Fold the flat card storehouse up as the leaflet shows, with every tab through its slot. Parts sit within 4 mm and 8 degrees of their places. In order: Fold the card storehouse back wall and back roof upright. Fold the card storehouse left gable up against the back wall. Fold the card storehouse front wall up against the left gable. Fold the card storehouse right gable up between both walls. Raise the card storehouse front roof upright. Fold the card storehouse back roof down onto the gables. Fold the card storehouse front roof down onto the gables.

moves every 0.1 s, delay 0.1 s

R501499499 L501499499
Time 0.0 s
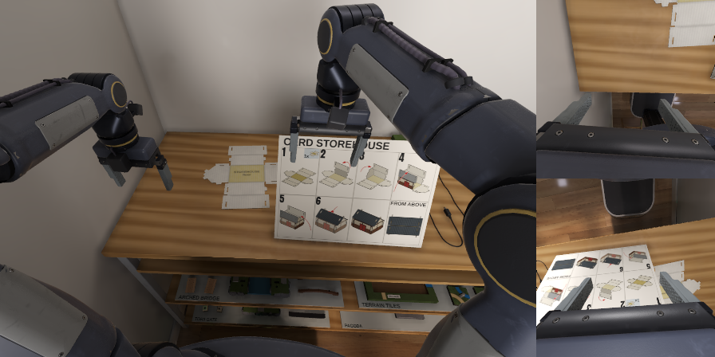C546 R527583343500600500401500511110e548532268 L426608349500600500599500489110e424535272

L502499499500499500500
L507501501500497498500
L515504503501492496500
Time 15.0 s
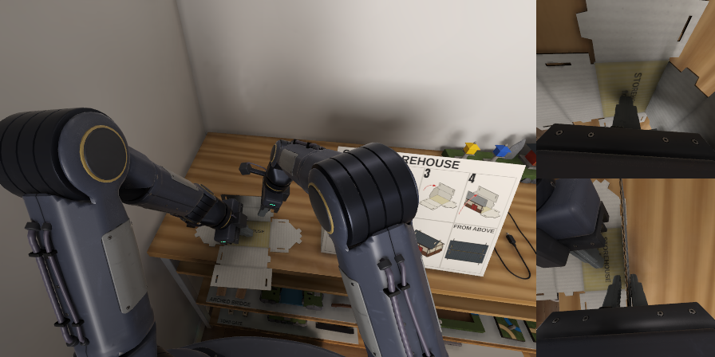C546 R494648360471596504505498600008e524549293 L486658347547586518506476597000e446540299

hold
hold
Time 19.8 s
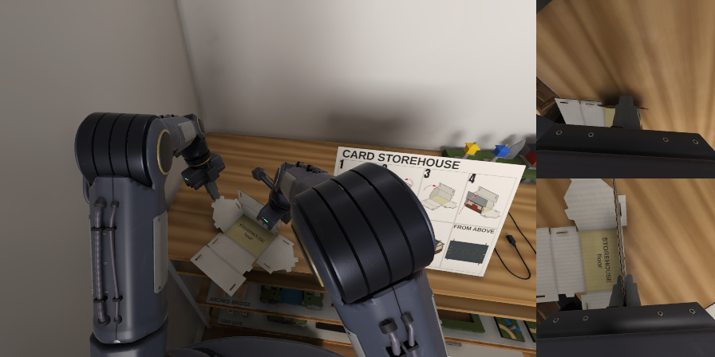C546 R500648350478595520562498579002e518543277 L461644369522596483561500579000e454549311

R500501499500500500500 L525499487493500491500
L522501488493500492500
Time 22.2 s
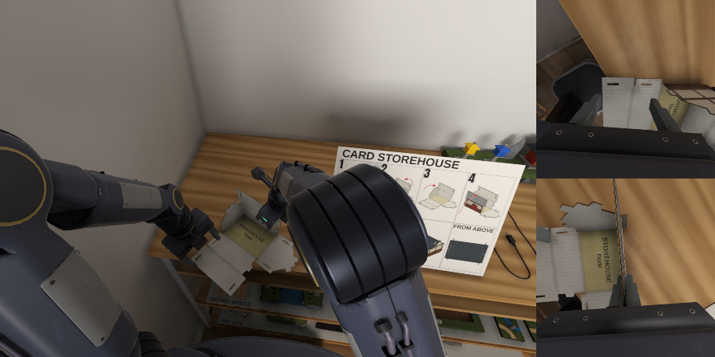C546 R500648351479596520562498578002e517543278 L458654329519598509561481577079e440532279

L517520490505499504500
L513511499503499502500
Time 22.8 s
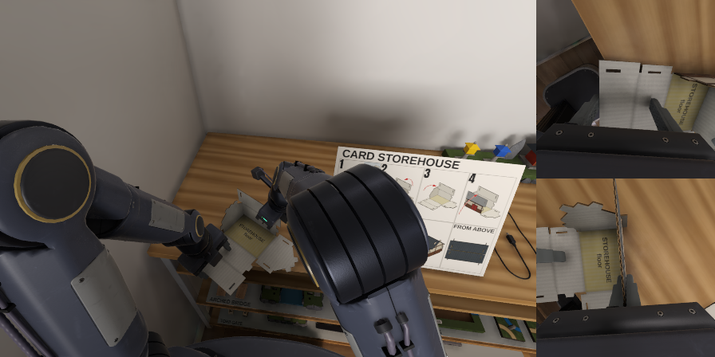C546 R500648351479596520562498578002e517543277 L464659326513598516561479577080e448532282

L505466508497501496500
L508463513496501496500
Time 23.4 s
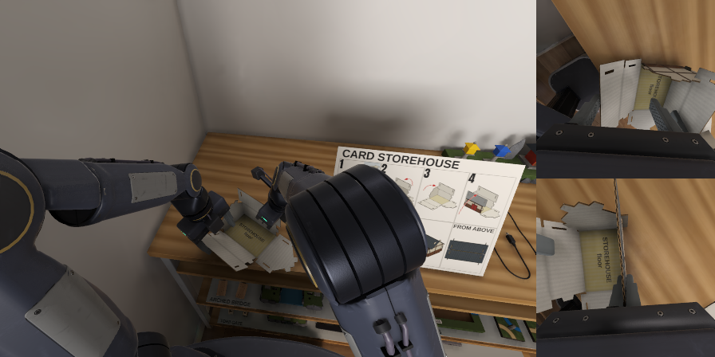C546 R500648351479596520563497578002e517543277 L469640334520598505561484578080e443531273

L513503519487501501460e535510538
L504512513486501499460e527514540
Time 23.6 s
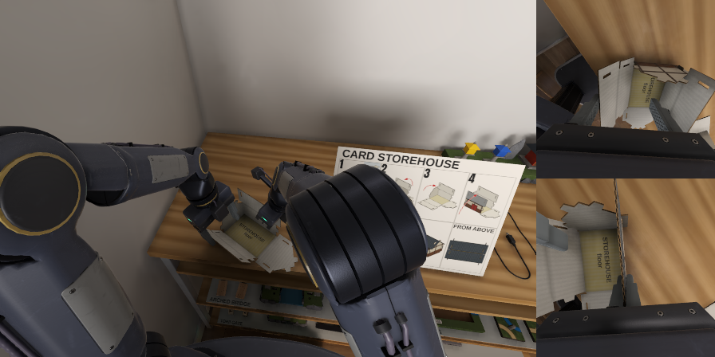C546 R500648351479596520562497578002e517543277 L472639339520598496562491578080e448532279

L495517506487500497460e514515538
L494518504492500497500
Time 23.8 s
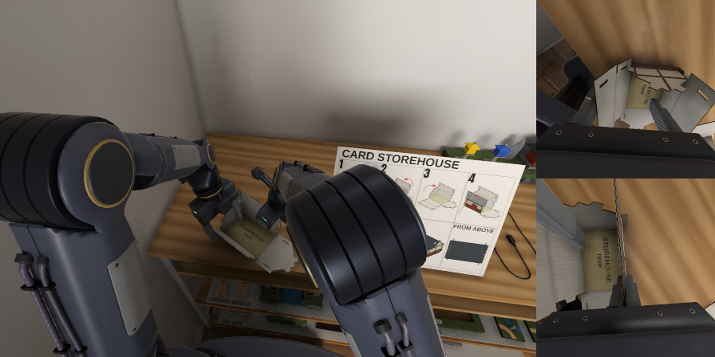C546 R500648351479596520562498578002e516543277 L472642341521597485562499579079e454534287

L501516505497500499460
L504511504500500500460
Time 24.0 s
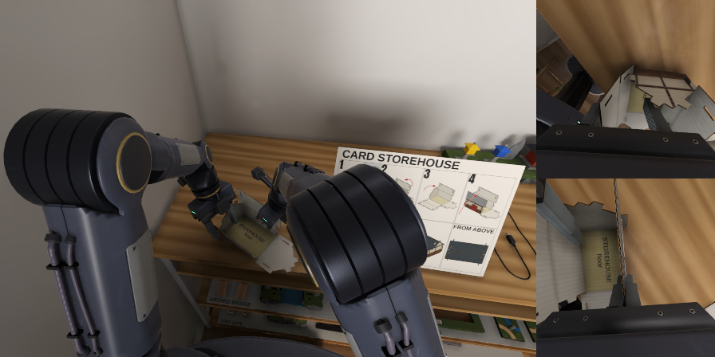C546 R500648350479596520562497578002e517543277 L471646342523595480562501579051e456537294

L503505502501500500470
hold
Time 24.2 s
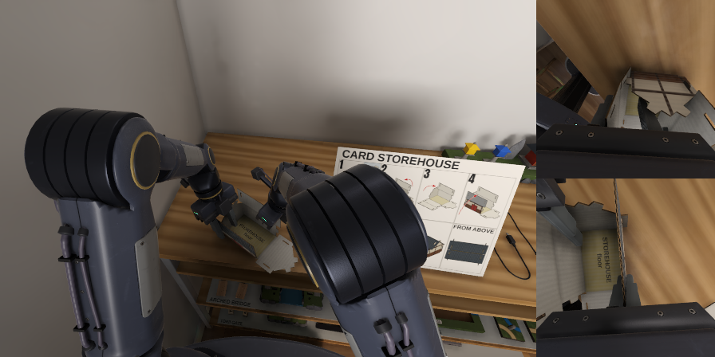C546 R500648350479596520562498578002e517543277 L472648343523595481562501579040e457539296

hold
L500499499500500500471
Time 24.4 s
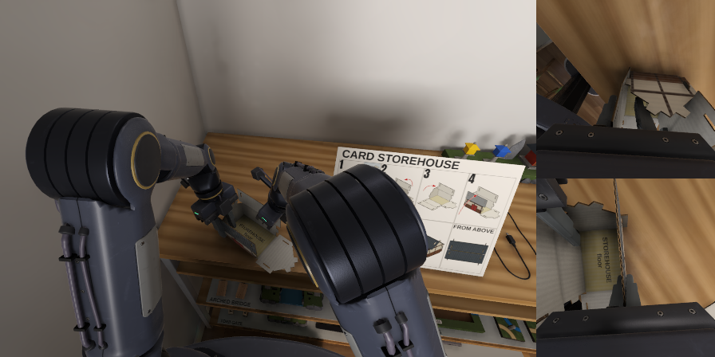C546 R500648350479596520562497578002e517543277 L472648343523595481562501579022e457539297

hold
hold
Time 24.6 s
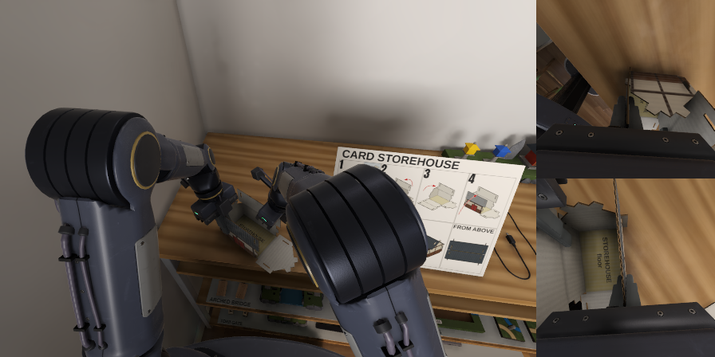C546 R500648350479596520562498578002e517543277 L472648343523595481562501579002e457539297

hold
hold
L501500501
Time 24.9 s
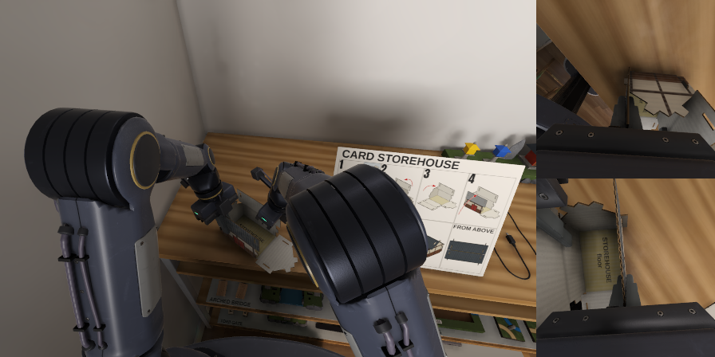C546 R500648350479596520562498578002e517543277 L472648343523595481562501579002e457539296

L503500502
L503499503
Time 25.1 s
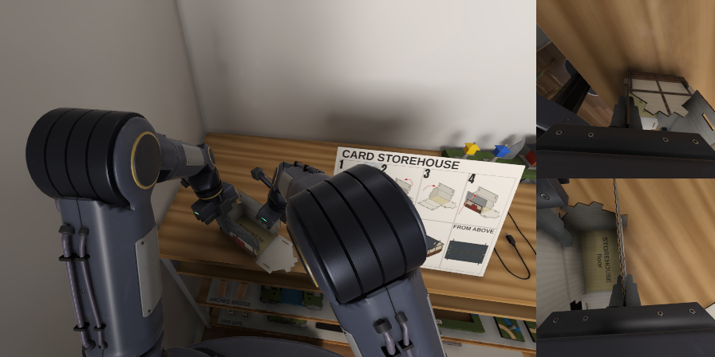C546 R500648350479596520562498578002e517543277 L472648344523595481562501578002e457539297

L503499502
L502499500
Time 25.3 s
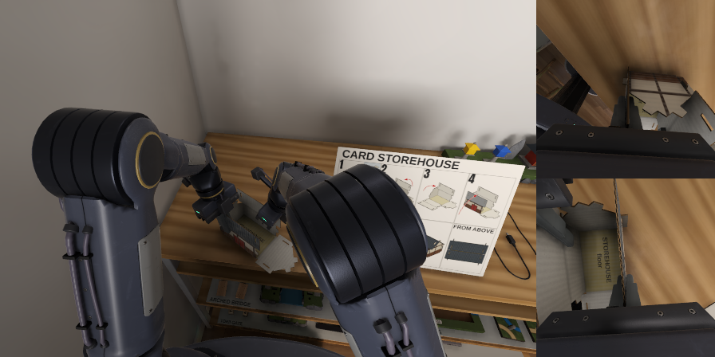C546 R500648351479596520562498578002e517543277 L472648344522595480562502578002e458539297

L501500499
L500500498
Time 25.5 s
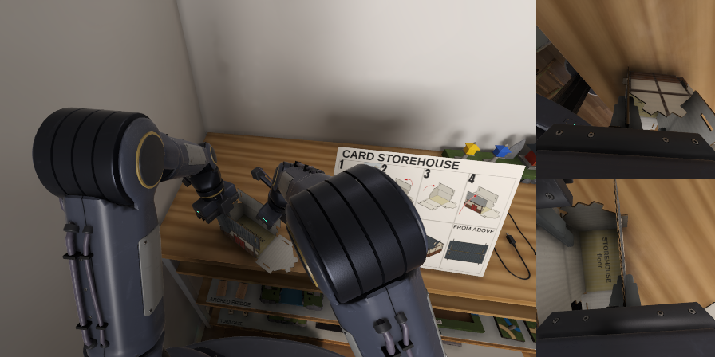C546 R500648351479596520562498578002e517543277 L472648344522595480562501578002e458539297

hold
hold
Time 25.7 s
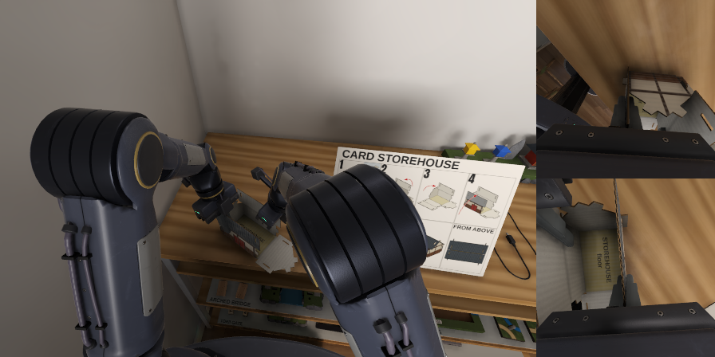C546 R500648350479596520562498578002e517543277 L472648344523595481562501578002e458539297

hold
R500501499500499500512
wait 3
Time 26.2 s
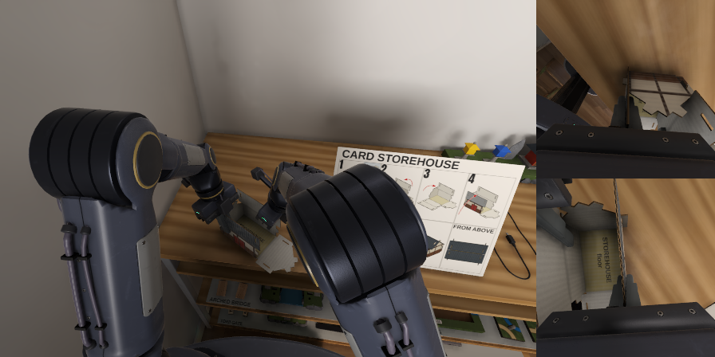C546 R500648351479596520562498578002e517543277 L472648344523595481562501579002e457539297

hold
R500500499
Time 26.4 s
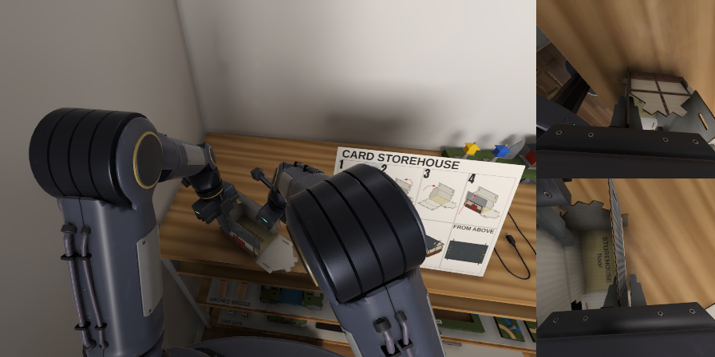C546 R500648350479596520562498579014e517543278 L472648344523595481562501579002e457539297

R505499495
R515498487
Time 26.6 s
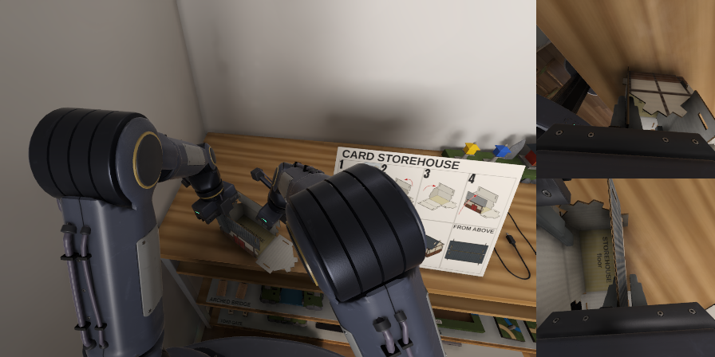C546 R500648350479596520562498579014e517543278 L472648344523595481562501579002e457539297

R526498479
R534498473
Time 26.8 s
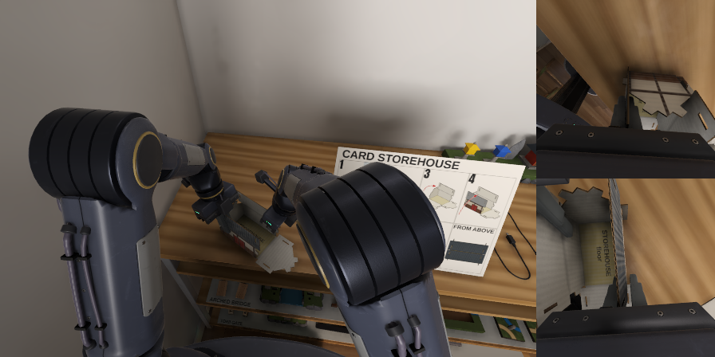C546 R504648347478596520562498579014e519542276 L472648344523595481562501579002e458539297

R529499470498502499486 L500499500500501500500
R514500470495505496500 L498499503499502499500
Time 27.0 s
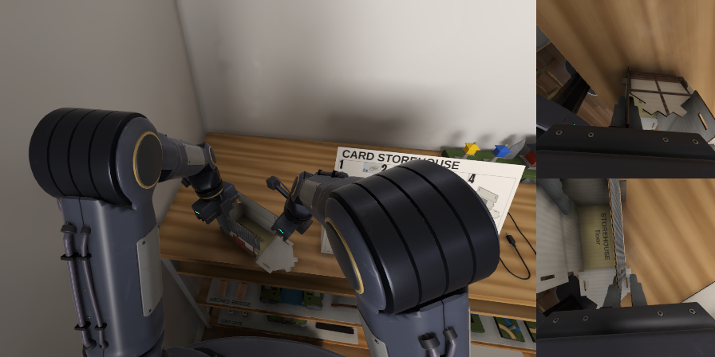C546 R511648341478596520562498579014e524538274 L472648344523595481562501578002e457539297

R502502470492507493500 L495499505499504498500
R499504470491507492500 L493499507498505498500
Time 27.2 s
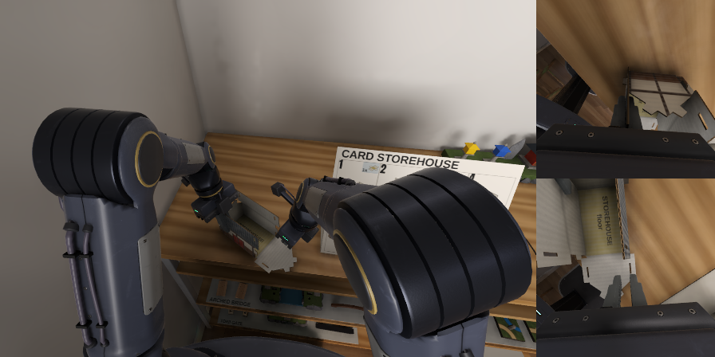C546 R512648335482597516565499576011e525537270 L471648345523595479563501577002e457540298

R501507468491506491500 L493499506498506498500
R504510466491503490500 L495499506498505498500
